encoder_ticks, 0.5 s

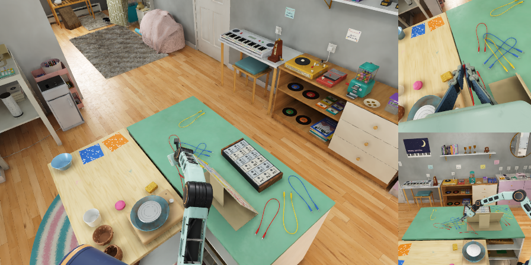R joints 18 43 28 81 8 23 -39, 765 94 234, 57 34 -75, 50 -86 -1, 8. Torso joints 344. Base. Camera -204 -107 1342, 73 3 -68, -2 -100 -6
2248,2534,2362,2970,2136,2315,1607,8,344,0,0,2048

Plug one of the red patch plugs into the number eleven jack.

2231,2394,2322,2950,2143,2433,1707,0,344,0,0,2048
